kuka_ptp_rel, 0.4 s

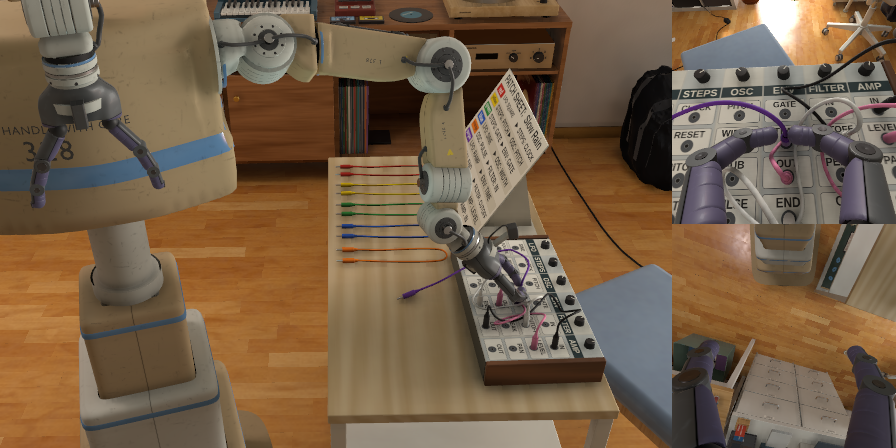R joints 142 -12 -95 80 -83 52 92, 284 11 1239, 0 0 -100, 0 100 0, 126, tips 0 -74 146, 0 74 147. L joints 37 83 -103 94 -12 -54 -106, 190 715 824, 18 70 -69, 97 -25 0, 8, tips 0 12 130, 0 -13 131. Torso joints 581. Base. Camera 1145 78 1732, -79 23 -57, 28 96 -2

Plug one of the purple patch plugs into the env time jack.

L: PTP_REL {A1 0.11, A2 0.32, A3 0.16, A4 0.35, A5 -0.22, A6 -0.05, A7 -0.05}
L: GRIP(0.0)
L: SET_thumb({thumb_x 0.0, thumb_y -3.4, thumb_z 0.5})
L: SET_index({index_x 0.0, index_y 5.5, index_z 0.2})
